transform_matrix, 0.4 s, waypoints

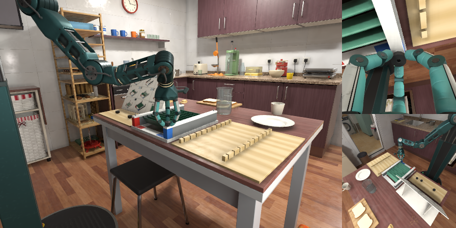R 408 -347 87, 0 -1 -100, -67 -75 1, 25, tips 0 -22 153, 18 10 153, -17 10 153. Base. Camera -55 -935 322, 61 75 -26, 77 -64 -2
matrix: 0.746 -0.666 -0.003 0.408 -0.666 -0.746 -0.007 -0.347 0.002 0.007 -1.000 0.087; gripper: 0.025; thumb: 0.000 -0.022 0.153; index: 0.018 0.010 0.153; middle: -0.017 0.010 0.153
base: 0.000 0.000 0.000

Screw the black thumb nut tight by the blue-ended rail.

matrix: 0.183 -0.983 -0.006 0.408 -0.983 -0.183 -0.002 -0.347 0.001 0.006 -1.000 0.087; gripper: 0.007; thumb: 0.000 -0.013 0.148; index: 0.008 0.004 0.147; middle: -0.005 0.003 0.146
